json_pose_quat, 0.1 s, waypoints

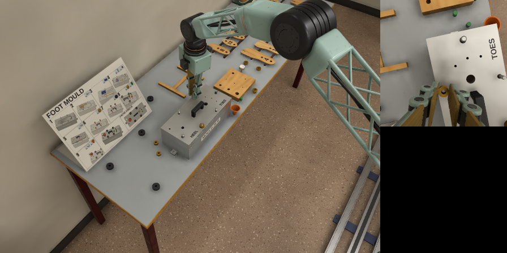R 1005 -280 153, 0 0 -100, -94 35 0, 20. Base. Camera 428 548 1187, 36 -50 -79, -81 -59 1
{"arm": {"position": [1.005, -0.280, 0.153], "rotation": [0.001, -0.570, 0.821, 0.000], "gripper": 0.020}, "base": [0.000, 0.000, 0.000]}

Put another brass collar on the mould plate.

{"arm": {"position": [1.005, -0.280, 0.137], "rotation": [0.001, -0.574, 0.819, 0.000], "gripper": 0.010}}
